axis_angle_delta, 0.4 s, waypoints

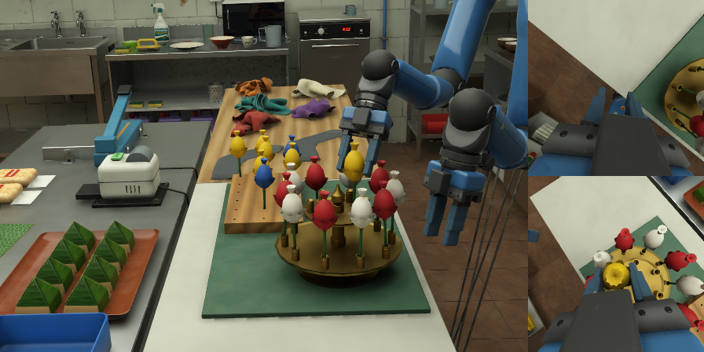R 462 281 269, 29 49 -82, 90 -44 5, 46. L 333 502 218, 21 12 -97, 50 -87 0, 38. Base. Camera 605 1625 738, 3 -94 -34, -100 -2 -4

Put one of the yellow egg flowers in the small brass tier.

right position: 0.0 0.0 0.0; gripper: 6.1
left position: 0.0 0.0 0.0
base: 0.0 0.0 0.0
